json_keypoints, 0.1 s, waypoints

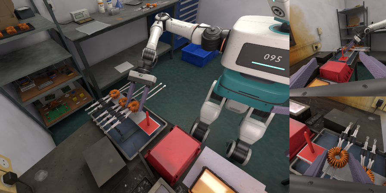R 475 -416 110, 74 13 -66, 17 -99 0, 60. L 388 82 250, 32 -95 -7, -95 -32 1, 128. Camera 759 -81 616, -52 -47 -71, -60 80 -9
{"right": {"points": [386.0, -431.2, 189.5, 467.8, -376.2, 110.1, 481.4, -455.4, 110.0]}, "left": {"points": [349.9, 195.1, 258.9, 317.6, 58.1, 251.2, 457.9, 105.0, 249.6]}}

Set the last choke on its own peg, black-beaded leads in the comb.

{"right": {"points": [385.3, -429.6, 171.3, 468.1, -379.5, 92.0, 480.1, -448.9, 92.0]}, "left": {"points": [349.7, 195.2, 259.0, 317.4, 58.2, 251.3, 457.8, 105.2, 249.7]}}
